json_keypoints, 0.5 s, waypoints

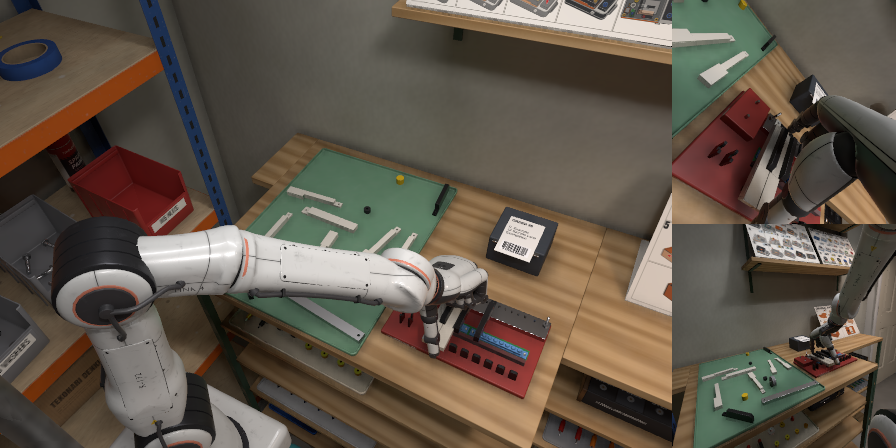R 493 -316 933, 2 -25 -97, 100 -6 3, 102, tips 22 -18 175, 21 149 176, 9 63 93, -15 58 83, -31 58 75. Base. Camera -86 -450 1801, 58 38 -71, 47 -88 -9
{"arm": {"points": [490.7, -286.3, 1049.1, 431.8, -312.3, 930.8, 553.7, -319.4, 934.7], "thumb": [21.7, -17.9, 174.5], "index": [21.2, 148.5, 176.1], "middle": [8.8, 62.7, 93.5], "ring": [-14.5, 58.4, 82.7], "little": [-31.4, 58.1, 74.9]}, "base": [0.0, 0.0, 0.000]}

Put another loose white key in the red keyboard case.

{"arm": {"points": [490.6, -286.2, 1069.0, 433.1, -312.6, 950.8, 552.3, -319.1, 954.7], "thumb": [20.9, -15.8, 174.8], "index": [21.2, 147.5, 176.0], "middle": [8.8, 61.4, 105.1], "ring": [-14.5, 57.7, 90.6], "little": [-29.9, 55.9, 83.9]}, "base": [0.4, 0.3, 0.000]}
